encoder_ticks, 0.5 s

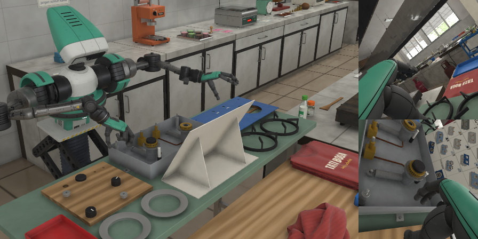R joints 111 64 -93 126 94 -55 4, 438 -94 124, 0 0 -100, 51 86 0, 58, tips 15 10 124, 24 83 126, 6 83 125, -10 41 65, -21 39 59. L joints 120 101 -106 122 12 -49 78, 556 495 222, 64 30 -71, -64 -30 -71, 96, tips 15 12 123, 21 -106 124, 4 -106 125, -13 -107 122, -28 -104 102. Torso joints 189. Base. Camera 1590 -1054 872, -60 70 -40, 76 65 0
3307,2771,985,3482,3119,1427,2094,58,15,10,124,24,83,126,6,83,125,-10,41,65,-21,39,59,3412,3192,839,3438,2187,1496,2938,96,15,12,123,21,-106,124,4,-106,125,-13,-107,122,-28,-104,102,189,0,0,2048

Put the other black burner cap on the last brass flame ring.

3225,3030,998,3518,3267,1403,1724,58,15,11,124,24,83,126,6,83,125,-10,41,66,-21,38,60,3412,3192,839,3438,2187,1495,2937,96,15,12,123,21,-106,124,4,-106,125,-13,-107,122,-28,-104,102,189,0,0,2048
